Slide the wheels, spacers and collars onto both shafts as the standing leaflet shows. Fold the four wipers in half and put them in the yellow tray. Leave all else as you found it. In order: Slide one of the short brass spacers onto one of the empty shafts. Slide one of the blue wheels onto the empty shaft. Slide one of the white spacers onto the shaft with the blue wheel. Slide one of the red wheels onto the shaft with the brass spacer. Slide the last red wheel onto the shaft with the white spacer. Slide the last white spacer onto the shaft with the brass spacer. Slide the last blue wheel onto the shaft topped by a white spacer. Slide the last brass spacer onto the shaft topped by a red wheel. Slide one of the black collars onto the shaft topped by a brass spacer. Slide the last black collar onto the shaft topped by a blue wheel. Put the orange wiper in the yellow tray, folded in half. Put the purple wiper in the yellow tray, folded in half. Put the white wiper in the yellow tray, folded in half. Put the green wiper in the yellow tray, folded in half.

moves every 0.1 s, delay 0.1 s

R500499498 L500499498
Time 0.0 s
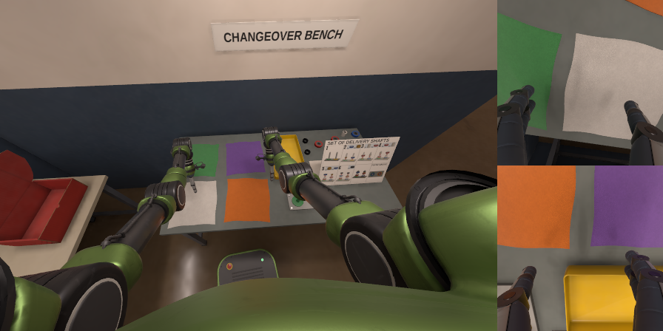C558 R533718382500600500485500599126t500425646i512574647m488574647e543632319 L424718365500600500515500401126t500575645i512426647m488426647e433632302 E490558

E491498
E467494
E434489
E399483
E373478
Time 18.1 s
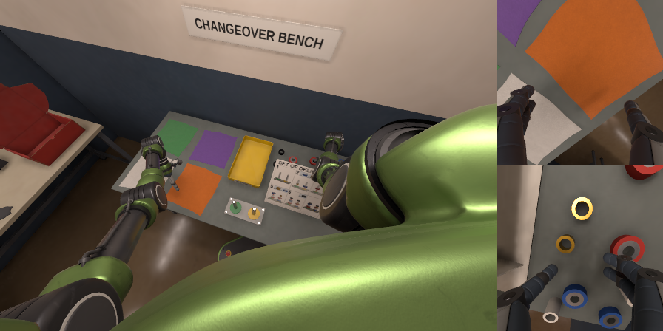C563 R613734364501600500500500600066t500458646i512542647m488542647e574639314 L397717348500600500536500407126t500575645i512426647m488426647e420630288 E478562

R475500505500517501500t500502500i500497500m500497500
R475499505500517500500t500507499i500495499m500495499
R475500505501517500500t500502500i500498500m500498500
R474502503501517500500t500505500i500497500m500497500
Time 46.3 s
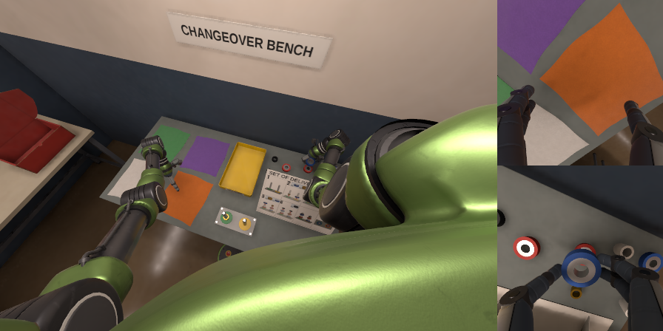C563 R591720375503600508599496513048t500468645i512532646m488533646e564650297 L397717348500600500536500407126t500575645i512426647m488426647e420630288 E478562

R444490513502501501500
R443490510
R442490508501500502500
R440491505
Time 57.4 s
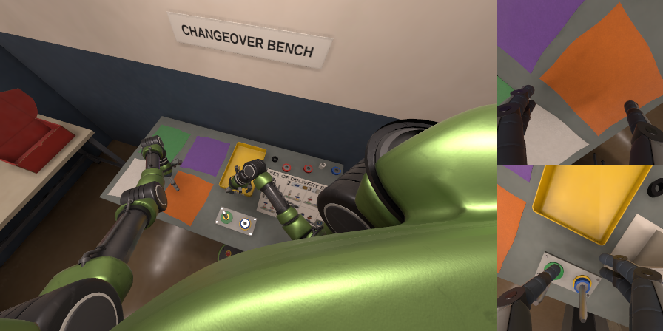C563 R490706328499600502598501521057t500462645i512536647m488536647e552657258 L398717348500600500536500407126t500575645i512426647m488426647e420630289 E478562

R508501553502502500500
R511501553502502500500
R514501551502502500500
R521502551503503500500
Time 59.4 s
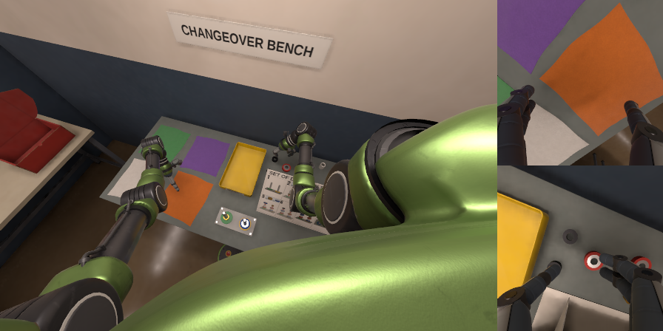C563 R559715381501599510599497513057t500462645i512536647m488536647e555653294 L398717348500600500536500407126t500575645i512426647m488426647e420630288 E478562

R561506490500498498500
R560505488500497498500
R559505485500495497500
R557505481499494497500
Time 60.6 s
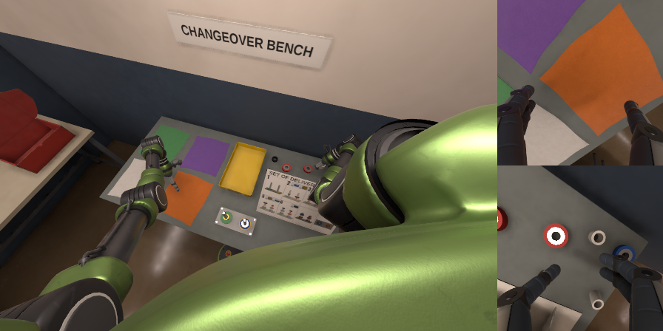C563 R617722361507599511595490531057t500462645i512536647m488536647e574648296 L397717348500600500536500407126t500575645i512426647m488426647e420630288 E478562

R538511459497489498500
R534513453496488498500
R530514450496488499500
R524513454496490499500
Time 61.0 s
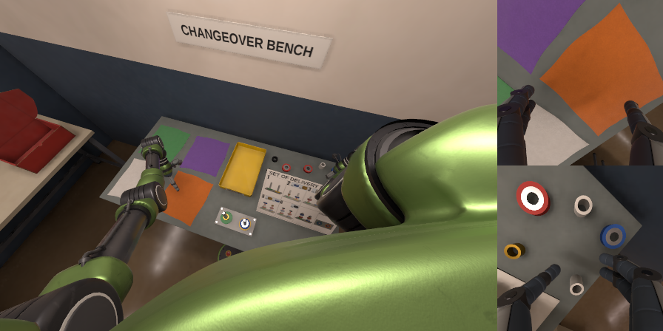C563 R630726347508599509590489543057t500462645i512536647m488536647e579647293 L397717348500600500536500407126t500575645i512426647m488426647e420630288 E478562

R517510463497493499500
R509506477498496499500
hold
hold
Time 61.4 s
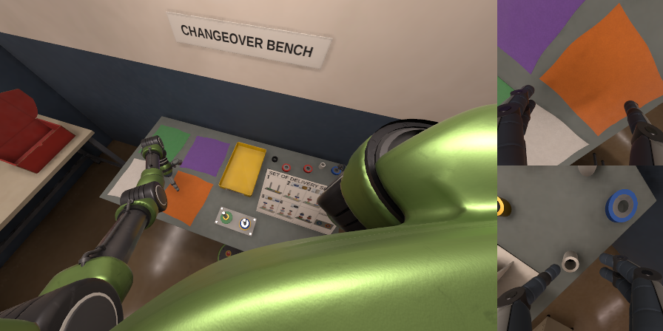C563 R635730336508599507586490550057t500462645i512536647m488536647e580648291 L397717348500600500536500407126t500575645i512426647m488426647e419630289 E478562

R500499499
hold
hold
hold
hold
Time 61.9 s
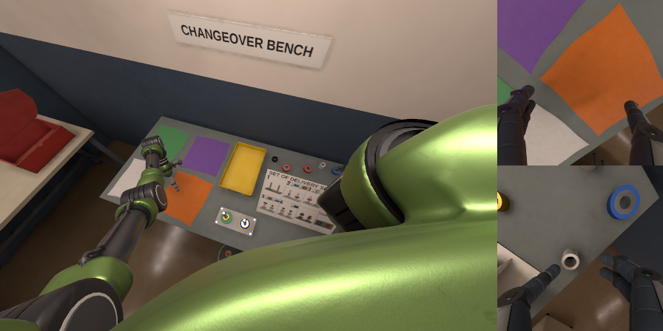C563 R635730335508599506586490551057t500462645i512536647m488536647e580648291 L397717348500600500536500407126t500575645i512426647m488426647e420630288 E478562

R499498499
hold
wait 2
R498501497499500501500
R497503496498500503500
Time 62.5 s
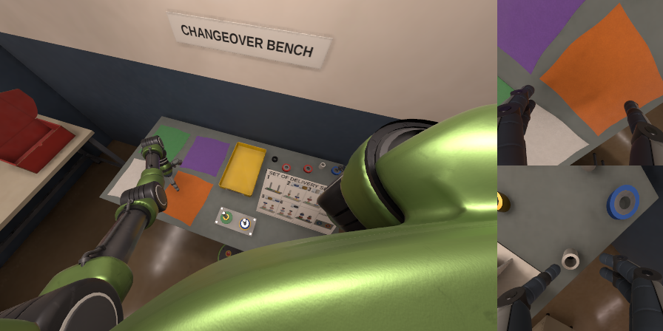C563 R635730336508599506586490551057t500462645i512536647m488536647e580648291 L397717348500600500536500407126t500575645i512426647m488426647e420630288 E478562

R495507495497500505500
R495509495496500506500
R495512495496500505500
R496513496497500504500
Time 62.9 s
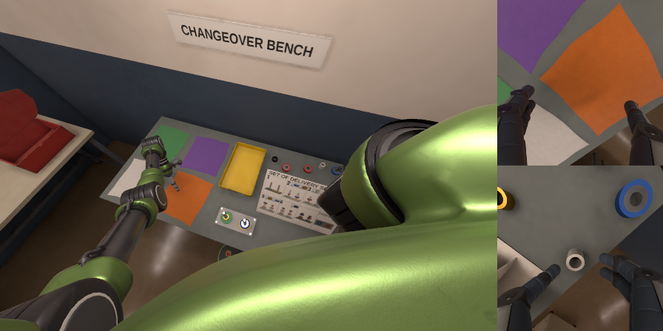C563 R634733334502600502586497551057t500462645i512536647m488536647e583646293 L397717348500600500536500407126t500575645i512426647m488426647e420630289 E478562

R496514496
R496514496
R497512497
R497509497
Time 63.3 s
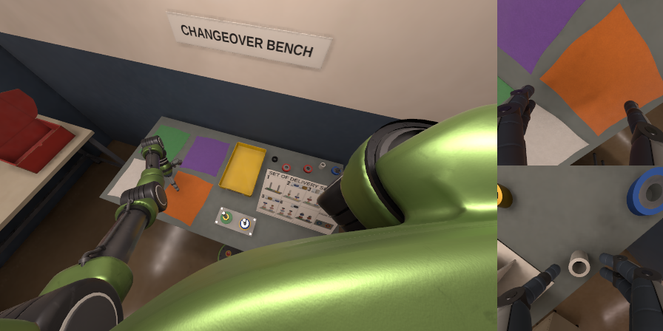C563 R632738333500600500586500551057t500462645i512536647m488536647e586644295 L397717348500600500536500407126t500575645i512426647m488426647e419630288 E478562

hold
R499502498
hold
hold
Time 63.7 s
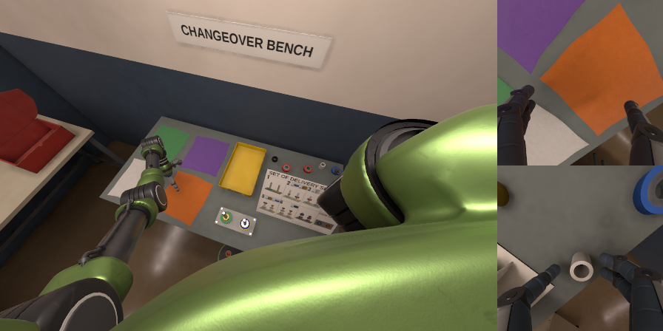C563 R632740333500600500586500551057t500462645i512536647m488536647e586643295 L397717348500600500536500407126t500575645i512426647m488426647e420630288 E478562

hold
Rt500504500i500496500m500496500
Rt500512500i500488500m500488500
hold
Rt500512500i500488500m500488500
Rt500512500i500488500m500488500
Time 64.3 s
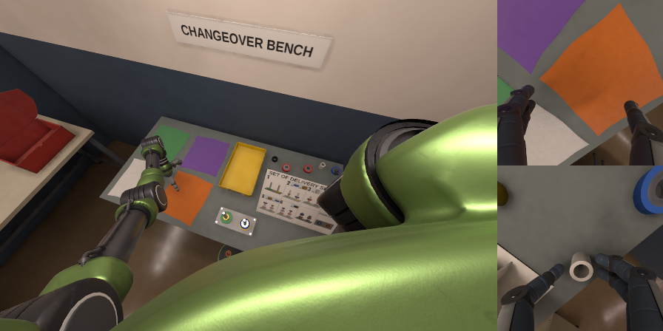C563 R632740333500600500586500551037t500472645i512526647m488526647e586643295 L397717348500600500536500407126t500575645i512426647m488426647e420630288 E478562

Rt500506500i500496500m500496500
Rt500504499i500496499m500496499
Rt500507497i500494498m500494498
Rt500512495i500490496m500490496
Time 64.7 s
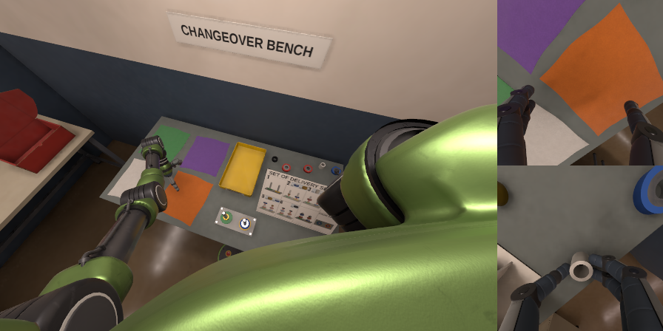C563 R632740333500600500586500551025t500479645i512521647m488520647e586643295 L397717348500600500536500407126t500575645i512426647m488426647e420630288 E478562

Rt500511496m500491497
Rt500511496i500489497m500490497
Ri500490497
hold
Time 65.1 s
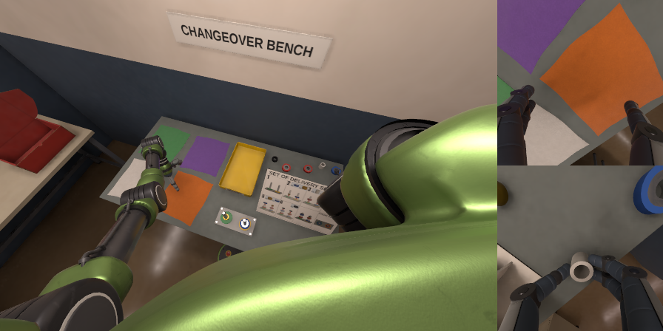C563 R632740333500600500586500551022t500480644i512520646m488519646e586643295 L397717348500600500536500407126t500575645i512426647m488426647e420630288 E478562

hold
R502492501501500498500
R505486504502500497500
R507479509504502496500
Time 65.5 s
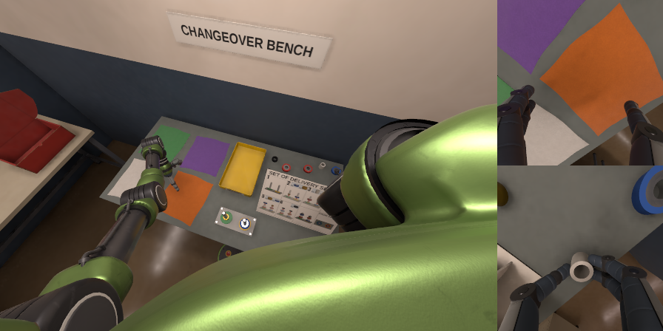C563 R633738334502600501586498551022t500480644i512520646m488519646e585644295 L397717348500600500536500407126t500575645i512426647m488426647e419630288 E478562

R504475514505504496500
R496471525505507496500
R485469536505509498500
R473470543505510499500
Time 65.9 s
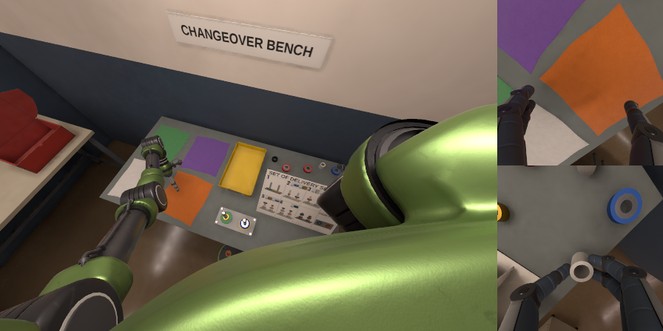C563 R634730340506600506588492546022t500480644i512520646m488519646e582646293 L397717348500600500536500407126t500575645i512426647m488426647e419630289 E478562

R464473546505511499500
R459478542504510500500
R456482537503510501500
R455485533502508502500
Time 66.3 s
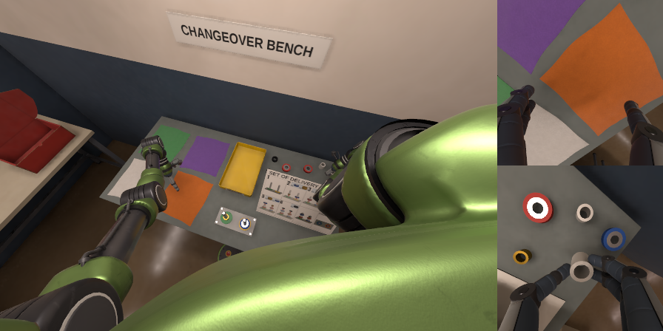C563 R621721357508599510594489533022t500480644i512520646m488519646e574648295 L397717348500600500536500407126t500575645i512426647m488426647e420630288 E478562

R452488530502507502500
R450490529501506503500
R447491528501506503500
R445492526501506503500
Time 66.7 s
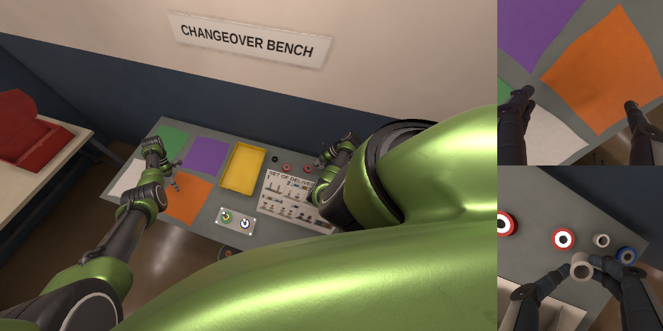C563 R604718368507599510596491525022t500480644i512520646m488519646e568650296 L397717348500600500536500407126t500575645i512426647m488426647e420630288 E478562

R442493524501506503500
R442493522501506503500
R441493519500506504500
R441492515500505503500
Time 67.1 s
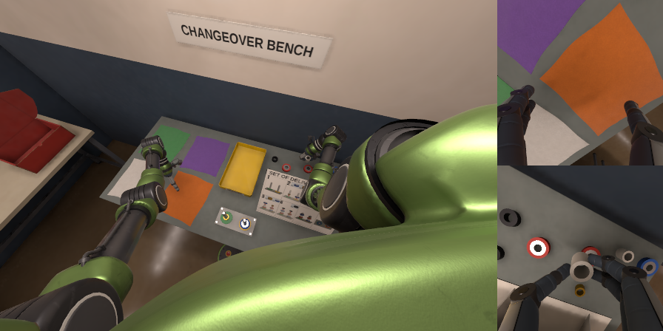C563 R585716376504599510598494518022t500480644i512520646m488519646e562651296 L397717348500600500536500407126t500575645i512426647m488426647e420630288 E478562

R441492512500504503500
R439491509501502502500
R438492506501501502500
R436492503501501502500
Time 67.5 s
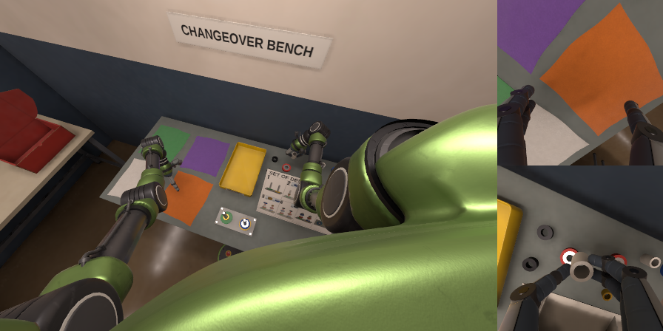C563 R565713381502600510599496515022t500480644i512520646m488519646e556652295 L397717348500600500536500407126t500575645i512426647m488426647e420630288 E478562

R436491501
R436491499500501502500
R438492497500501502500
R442492495
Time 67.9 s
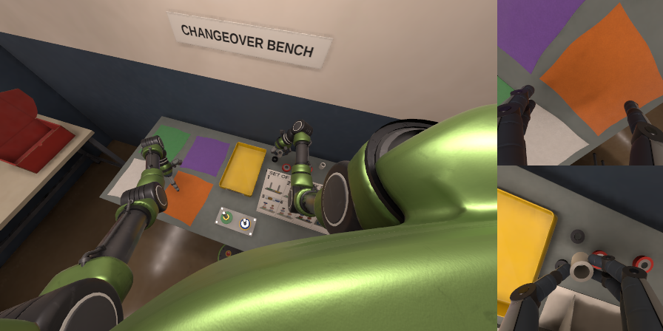C563 R543710382501600510599498514022t500480644i512520646m488519646e550654292 L398717348500600500536500407126t500575645i512426647m488426647e420630288 E478562

R445492492501501502500
R448492488
R450491485500500501500
R451491478499499501500
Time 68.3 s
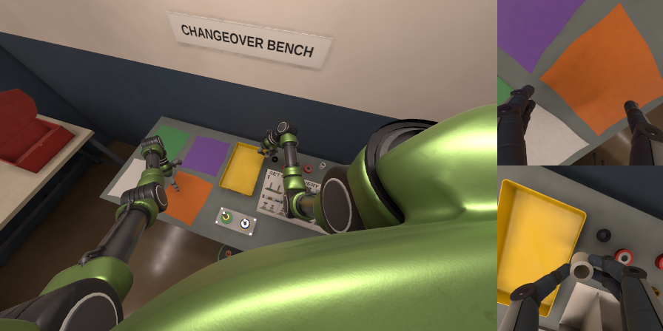C563 R525708379500599510599498513022t500480644i512520646m488519646e546655289 L398717348500600500536500407126t500575645i512426647m488426647e420630288 E478562

R451491471498498501500
R450491463498497501500
R451491457498497501500
R453491452498497501500
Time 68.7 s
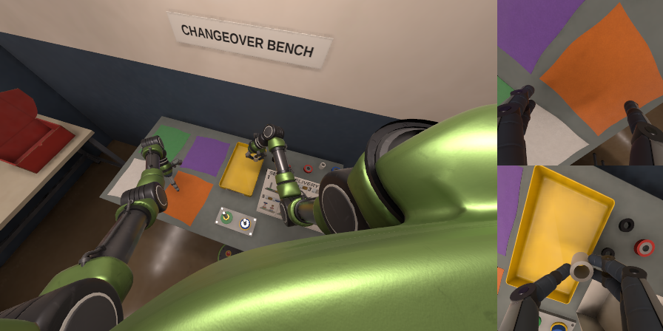C563 R508705368500600508599499515022t500480644i512520646m488519646e544656282 L398717347500600500536500407126t500575645i512426647m488426647e420630288 E478562

R457492448
R463493446498498501500
R469494445498498501500
R478495445498497500500
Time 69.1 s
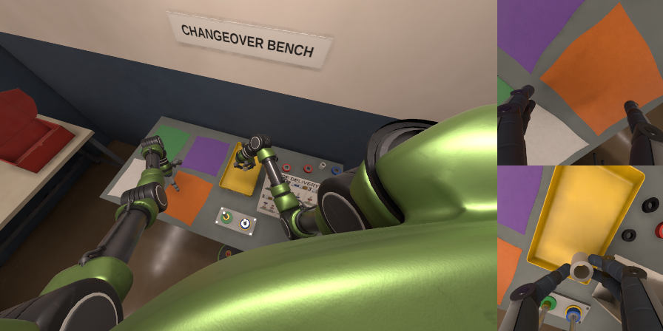C563 R496703354499600506598500518022t500480644i512520646m488519646e544657274 L398717348500600500536500407126t500575645i512426647m488426647e420630288 E478562

R485497444498497500500
R493497443498497500500
R499498442498498499500
R505498440498498499500
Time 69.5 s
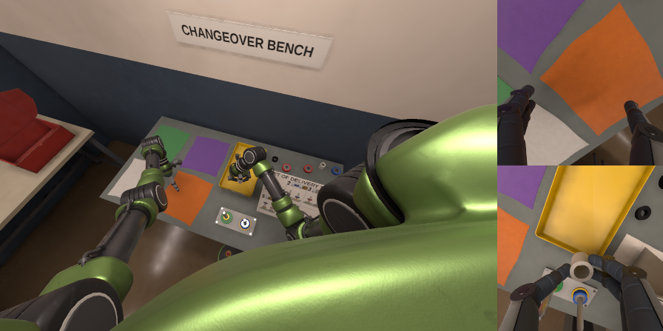C563 R490702332500600504598499521022t500480644i512520646m488519646e551657259 L398717348500600500536500407126t500575645i512426647m488426647e420630289 E478562

R508498439498497499500
R510498437498497499500
R511498437499497499500
R511499438499498499500
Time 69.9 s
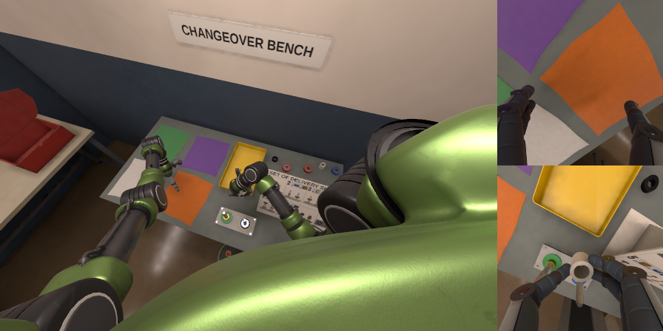C563 R492701312501600503597498524022t500480644i512520646m488519646e562654247 L398717348500600500536500407126t500575645i512426647m488426647e420630289 E478562

R510500440499498499500
R507503447
R506506454499499500500
R504508465
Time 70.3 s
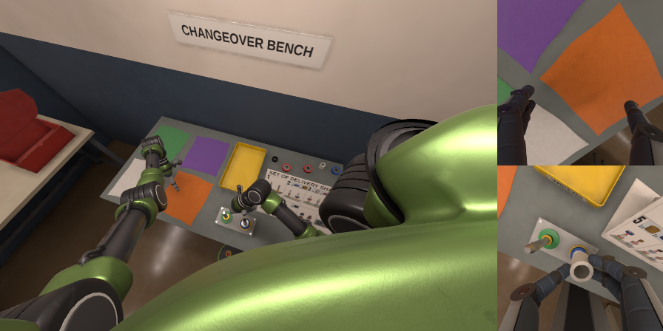C562 R495702293502600502597497526022t500480644i512520646m488519646e577649241 L397717348500600500536500407126t500575645i512426647m488426647e420630289 E478562

R503507474
R502505484
hold
hold
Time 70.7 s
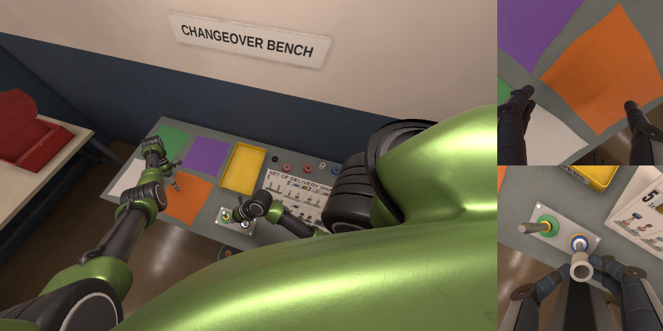C563 R495704287502600502597498526022t500480644i512520646m488519646e583647242 L397717348500600500536500407126t500575645i512426647m488426647e420630289 E478562

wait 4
Rt500510497i500489497
R500500499
hold
hold
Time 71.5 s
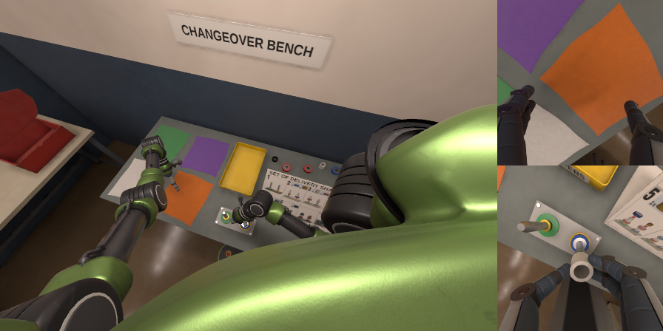C563 R495704287502600502597498526022t500480645i512519646m488519646e583647242 L397717348500600500536500407126t500575645i512426647m488426647e420630289 E478562

R500502500
R500504500
R500506500
R500506500
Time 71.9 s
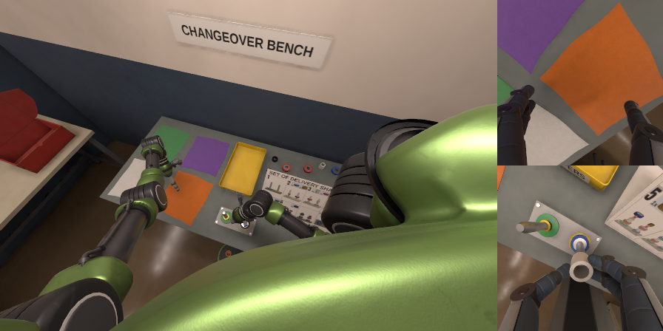C563 R495705287502600502597498526022t500480645i512519646m488519646e583647242 L398717348500600500536500407126t500575645i512426647m488426647e420630289 E478562

R500506499
R501506499
R501507499
R501508499
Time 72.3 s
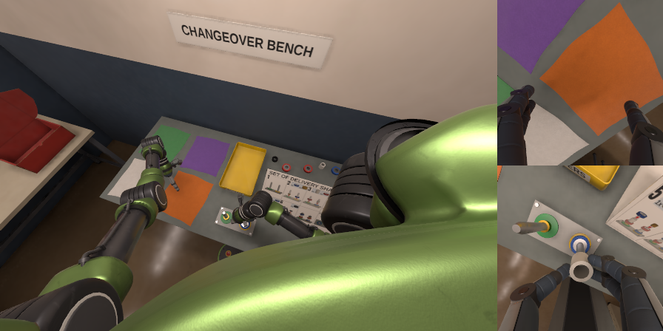C563 R495708287502600502597498526022t500480645i512519646m488519646e582647242 L398717348500600500536500407126t500575645i512426647m488426647e420630289 E478562

R500509499
R500510499
R500513499
R500515499
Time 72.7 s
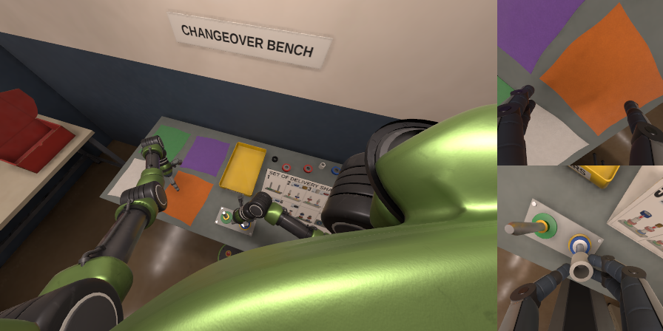C563 R495711287502600502597498526022t500480645i512519646m488519646e582647242 L397717348500600500536500407126t500575645i512426647m488426647e420630289 E478562

R500517499
R500518498
R500519498
R500519498
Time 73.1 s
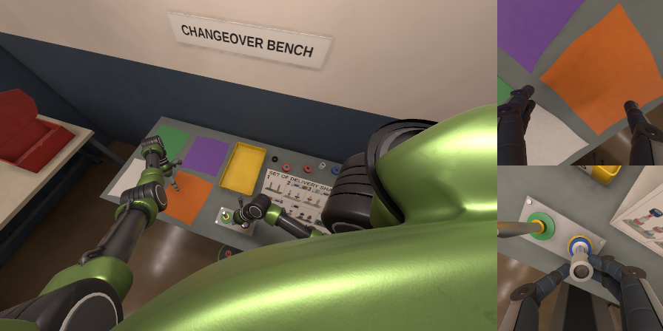C563 R495717287502600502597498526022t500480645i512519646m488519646e581648242 L397717348500600500536500407126t500575645i512426647m488426647e420630289 E478562

R500519499
R500519499
R500519499
R500519498
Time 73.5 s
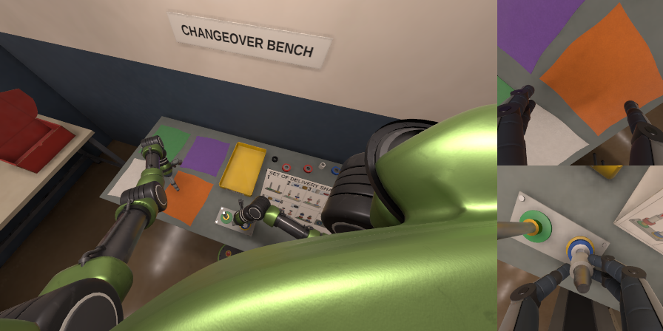C563 R495724287502600502597498526022t500480645i512519646m488519646e581648243 L398717348500600500536500407126t500575645i512426647m488426647e420630289 E478562

R500518499
R500517499
R500515499
R500512498
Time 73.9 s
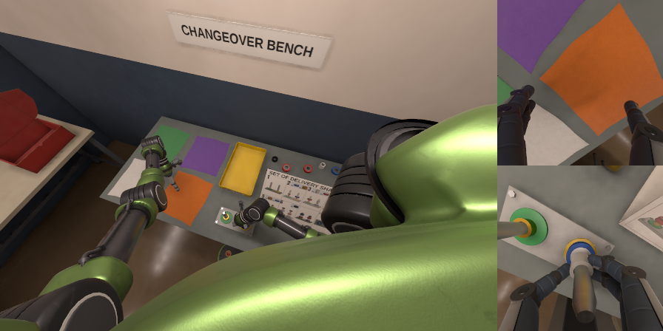C563 R495730287502600502597498526022t500480645i512519646m488519646e579649244 L397717348500600500536500407126t500575645i512426647m488426647e420630289 E478562

R500508498
R500505499
R500504499
hold
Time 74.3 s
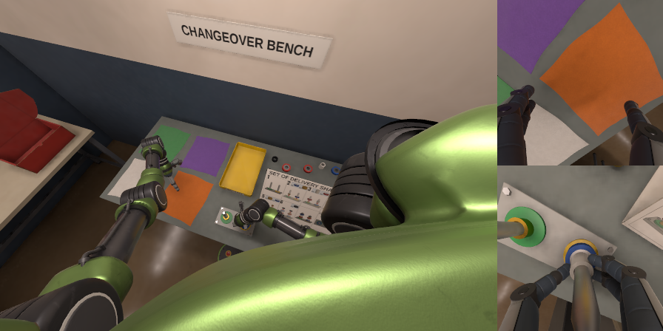C562 R495732287502600502597498526022t500480644i512519646m488519646e579649244 L397717348500600500536500407126t500575645i512426647m488426647e420630289 E478562

hold
Rt500507498i500492497m500493498
Rt500502499i500497499m500497499
Rt500499500i500501500m500501500
Rt500498500i500502500m500502500
Rt500497500i500503500m500503500
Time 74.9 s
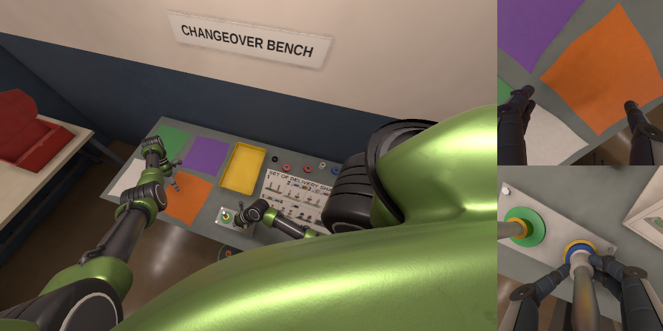C562 R495732287502600502597498526024t500479644i512520646m488520646e579649244 L397717348500600500536500407126t500575645i512426647m488426647e420630289 E478562

Rt500496500i500504500m500504500
Rt500488501i500513500m500512500
Ri500511500
Ri500508500m500508500
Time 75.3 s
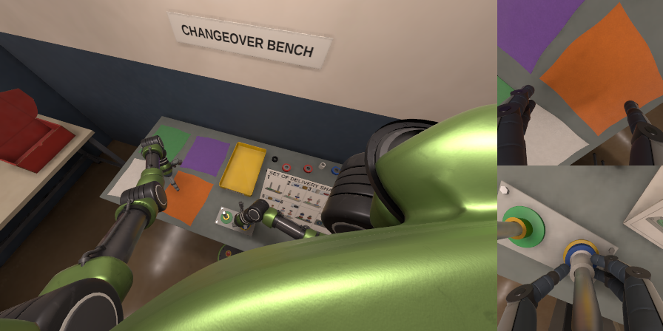C563 R495733287502600502597498526039t500472645i512528646m488527646e579649244 L398717348500600500536500407126t500575645i512426647m488426647e420630289 E478562

hold
R501499499t500497500i500502500m500502500
R501495499m500502500
R501488499t500496500i500504500m500504500
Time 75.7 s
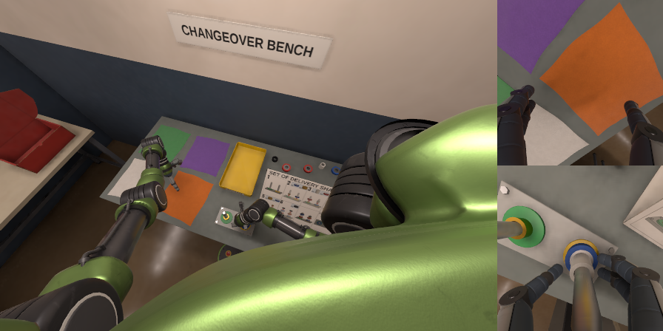C563 R495732287502600502597498526051t500465645i512534646m488533646e579649244 L398717348500600500536500407126t500575645i512426647m488426647e420630289 E478562

R500477499t500496500i500504500m500505500
R500469499t500496500i500504500
R500463499500500499500t500494500i500506500m500506500
R501461499t500496500i500504500m500504500
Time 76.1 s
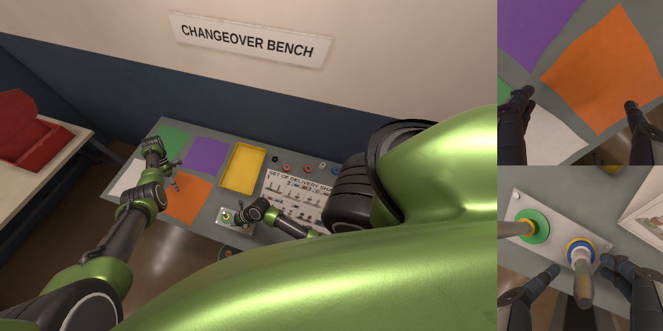C563 R495725287502600502597498526059t500461645i512537646m488537646e580649243 L398717348500600500536500407126t500575645i512426647m488426647e420630289 E478562

R500460499t500492500i500508500m500508500
R500461499t500497500i500504500m500504500
R500466499t500494500i500506500m500507500
R501474499i500504500m500504500
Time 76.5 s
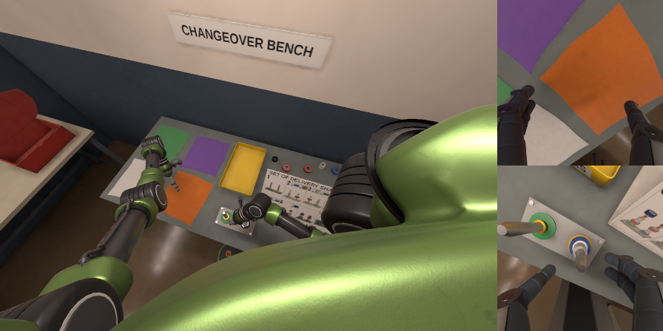C563 R495710287502600502597497526072t500455645i512544646m488544646e582647242 L397717348500600500536500407126t500575645i512426647m488426647e420630289 E478562

R501484499
hold
hold
hold
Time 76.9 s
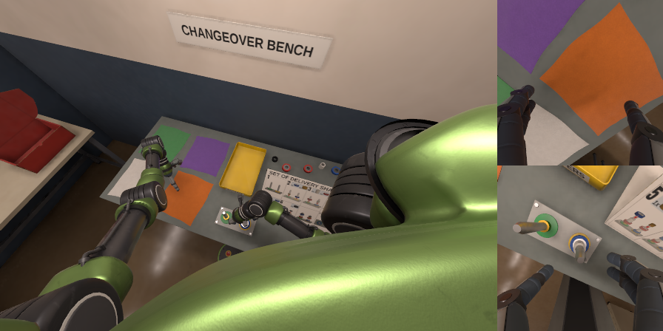C563 R495706287503600502597497526078t500452645i512547646m488547646e582647242 L397717348500600500536500407126t500575645i512426647m488426647e420630289 E478562

R496500511
R491499523501500501500
R486499541502499501500
R484499553502499502500
R486499561502499502500
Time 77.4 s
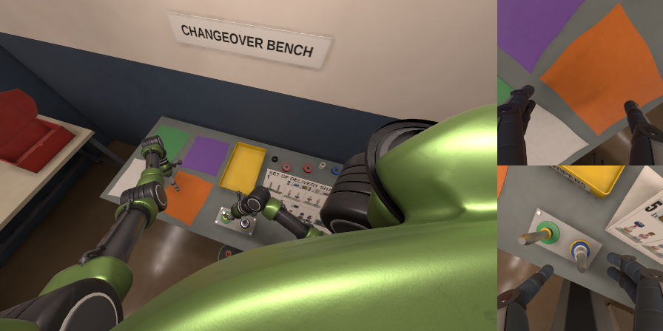C562 R492706296502600503596498526078t500452645i512547646m488547646e572651244 L397717348500600500536500407126t500575645i512426647m488426647e420630289 E478562

R490498563502499502500
R494498562503499501500
R498498560503499501500
R501499557503499501500
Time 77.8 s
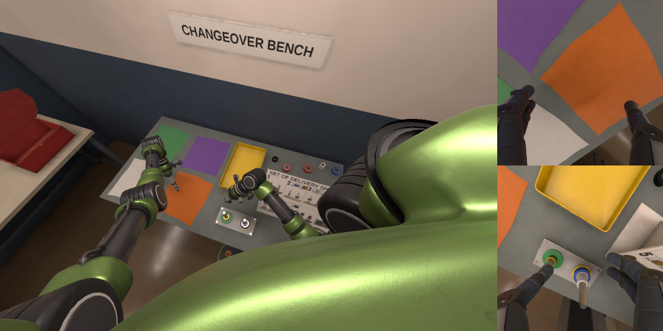C563 R489706317500600505596499527078t500452645i512547646m488547646e557656252 L398717348500600500536500407126t500575645i512426647m488426647e420630289 E478562

R504499556503499501500t500499500i500501500m500501500
R507499555503499501500
R509499554503499501500
R510499553503498501500
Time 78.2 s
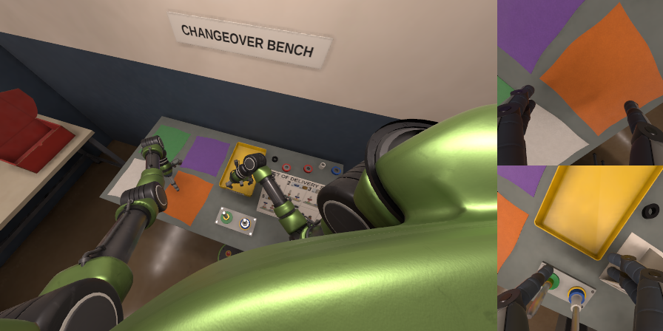C563 R490706334498600507596500528079t500451645i512548646m488547646e550657260 L398717348500600500536500407126t500575645i512426647m488426647e420630289 E478562

R513500552504497501500
R519501553505496500500
R526503553505494499500
R535505553505493498500
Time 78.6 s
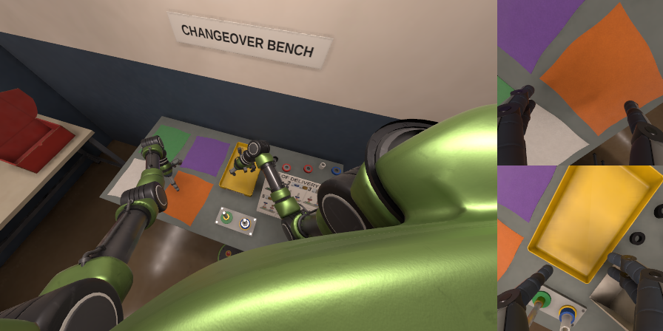C563 R496706355497599511595499532079t500451645i512548646m488548646e544657274 L398717348500600500536500407126t500575645i512426647m488426647e420630288 E478562

R541507551505493497500
R547510548506493497500
R549511542506493497500
R551512534506492498500
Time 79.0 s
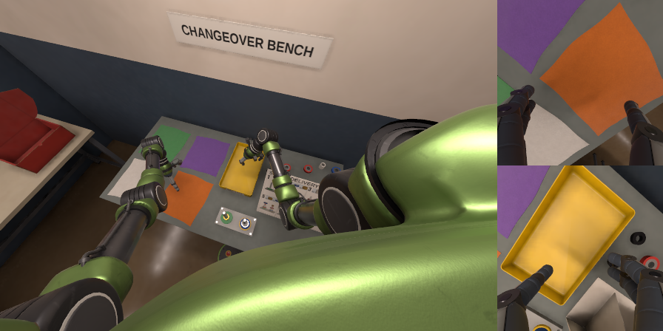C563 R510709372498599517592495540079t500451645i512548646m488548646e544655285 L398717348500600500536500407126t500575645i512426647m488426647e420630288 E478562

R549513525505492498500
R547514515502489497500
R545516508499486496500
R546518502496483496500
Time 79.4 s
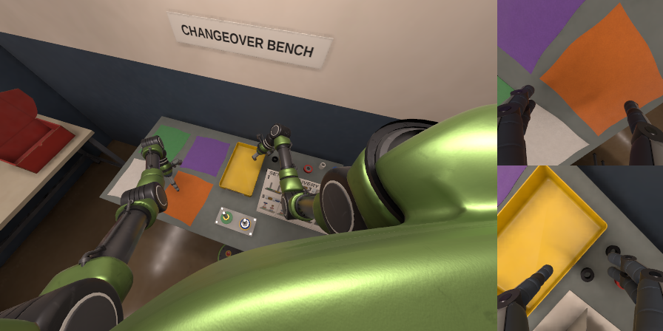C563 R527714380498598521586491550079t500451645i512548646m488548646e546654291 L398717348500600500536500407126t500575645i512426647m488426647e420630288 E478562

R547521500495481496500
R549524498494480496500
R551527496494480496500
R553529494494480495500
